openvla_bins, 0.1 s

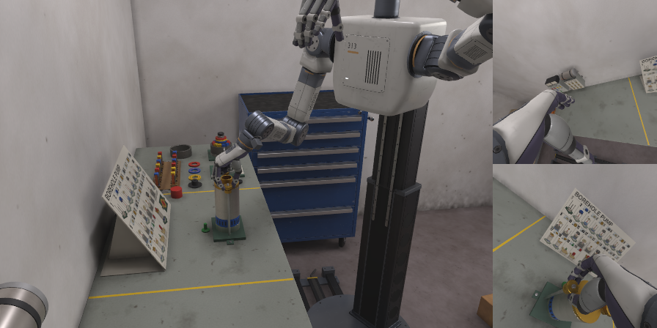R -60 69 1355, 1 93 38, -100 4 -7, 17, tips 10 30 124, 25 62 125, 8 63 125, -10 43 56, -22 42 51. L 148 -254 838, 1 92 39, 79 -24 56, 96, tips 15 12 123, 21 -106 124, 4 -106 125, -13 -107 122, -28 -104 102. Base. Camera 1589, -1 -92 -39

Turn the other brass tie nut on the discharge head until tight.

128 128 128 128 128 128 6 128 128 128 128 128 128 128 128 128 128 128 128 128 128 128 128 128 128 128 128 128 255 128 128 128 128 128 128 128 128 128 128 128 128 128 128 128 128 128 128
